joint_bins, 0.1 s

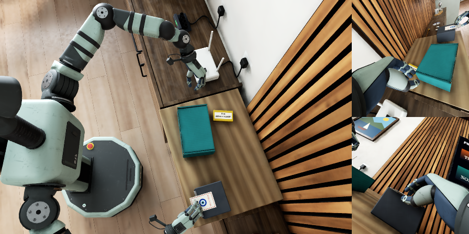R joints 71 58 57 92 -59 -10 -86, 560 -195 80, 61 68 -41, 45 14 88, 11, tips 13 28 105, 18 51 105, 3 51 106, -10 50 102. L joints 124 56 48 82 31 -38 -63, 563 275 158, -16 -40 -90, -88 46 -5, 15, tips 12 -26 104, 18 -53 105, 4 -53 105, -10 -54 102. Torso joints 662. Base. Camera 483 -204 1135, 1 33 -94, 100 -1 0

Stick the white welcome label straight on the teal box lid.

128 128 128 128 128 128 128 4 128 129 128 128 127 128 128 126 128 128 126 128 128 128 128 128 128 128 128 47 128 128 128 128 128 128 128 128 128 128 128 128 128 128 128 128
